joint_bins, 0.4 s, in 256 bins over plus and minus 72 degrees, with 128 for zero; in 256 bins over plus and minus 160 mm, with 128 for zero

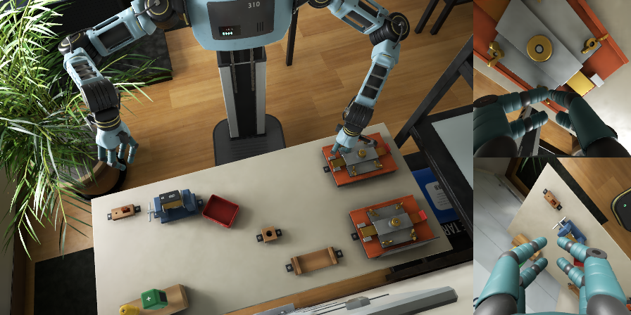R joints 57 73 -40 109 -108 98 64, 492 -394 330, 31 -12 -94, -75 58 -32, 14, tips 19 -15 131, 19 15 131, -19 15 131, -19 -15 131. L joints 26 61 -47 105 -120 81 -5, 415 315 63, 0 0 -100, 77 -64 0, 0, tips 1 -1 132, 19 -13 105, -19 -13 105, -19 13 105. Torso joints 832. Base. Camera 925 -53 1138, -44 -2 -90, 11 99 -7

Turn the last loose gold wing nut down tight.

128 128 128 128 128 128 128 32 128 128 128 128 128 128 128 128 128 128 128 128 121 140 130 133 133 120 126 0 128 128 128 128 128 128 128 128 128 128 128 128 128 128 128 128
